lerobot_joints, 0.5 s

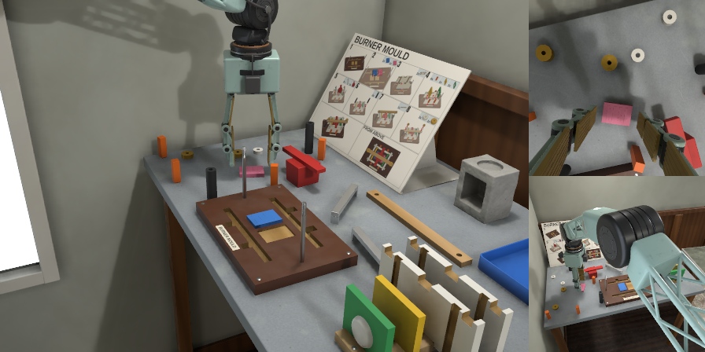R joints -18 66 52 0 62 -52, 1028 320 50, 0 0 -100, 94 -34 0, 78. Torso joints 123. Base. Camera 580 -729 571, 37 81 -45, 91 -41 0
{"j1.pos": -17.8, "j2.pos": 66.4, "j3.pos": 51.7, "j4.pos": 0.2, "j5.pos": 62.0, "j6.pos": -52.4, "grip.pos": 44, "t1.pos": 123.4, "forward.pos": 0.0, "left.pos": 0.0, "turn_left.pos": 0.0}

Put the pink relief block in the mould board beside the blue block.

{"j1.pos": -17.7, "j2.pos": 67.2, "j3.pos": 52.0, "j4.pos": 0.2, "j5.pos": 61.0, "j6.pos": -52.4, "grip.pos": 44, "t1.pos": 123.3, "forward.pos": 0.0, "left.pos": 0.0, "turn_left.pos": 0.0}
